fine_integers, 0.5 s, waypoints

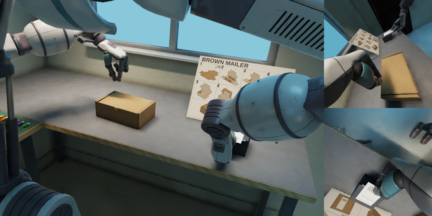R 464 -427 72, 95 -13 -29, -28 6 -96, 0, tips 21 42 153, 25 68 155, 9 55 93. L 656 111 169, 2 -6 -100, -19 98 -7, 0, tips 21 -46 154, 25 -66 155, 9 -54 93. Base. Camera -349 -413 575, 86 26 -44, 31 -95 5
46426,-42673,7209,-13231,15409,-11279,0,2149,4249,15320,2455,6776,15534,866,5461,9318,65575,11115,16875,-3027,31124,-1014,0,2138,-4622,15375,2523,-6588,15549,891,-5404,9294,0,0,0

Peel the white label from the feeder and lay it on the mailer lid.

46478,-42655,7943,-13232,15411,-11277,0,2260,5892,14907,2701,5540,15018,867,5448,8726,65581,11112,16886,-3026,31123,-1014,0,2227,-5204,15211,2599,-6087,15401,891,-5304,8894,-1,-2,0
